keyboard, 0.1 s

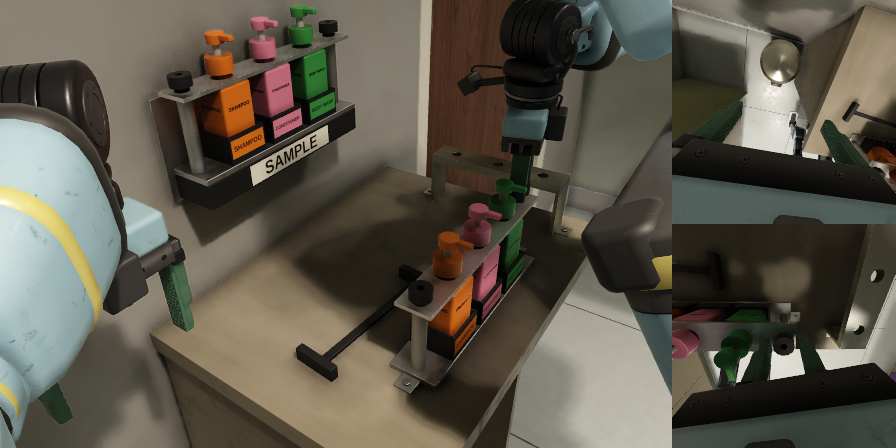R 233 382 677, 1 100 0, 41 0 91, 36. L -195 330 330, 0 100 0, 61 0 79, 110. Base. Camera 1309, -3 54 84, 100 6 0

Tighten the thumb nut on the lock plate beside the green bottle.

R> q11
